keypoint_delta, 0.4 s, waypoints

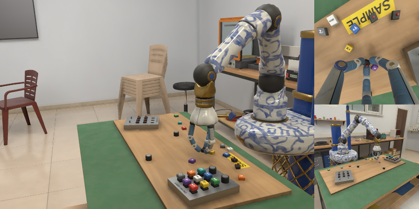R 144 408 948, -1 100 0, -61 -1 -80, 14, tips 0 -13 146, 14 8 146, -13 8 146. Base. Camera 462, -1 25 97, 100 4 0

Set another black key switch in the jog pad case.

R461466575489501489511501508t500505497i493496496m508496496 B500500500
